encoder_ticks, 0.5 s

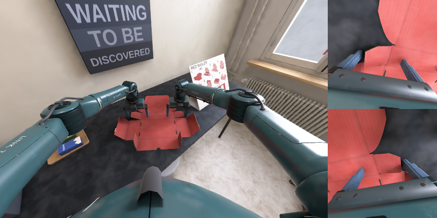R joints 78 13 -94 44 -91 75 -148, 608 -134 16, 0 5 -100, -2 -100 -5, 110. L joints 77 8 -90 37 -94 77 -153, 616 115 17, 0 -5 -100, -4 -100 5, 110. Torso joints 326. Base. Camera 113 -7 520, 74 -6 -67, -9 -100 0
2932,2198,978,2549,1009,2903,368,110,2919,2140,1023,2467,980,2922,304,110,326,0,0,2048

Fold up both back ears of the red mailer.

2929,2181,978,2536,1008,2901,372,110,2917,2119,1022,2444,980,2919,303,110,326,0,0,2048
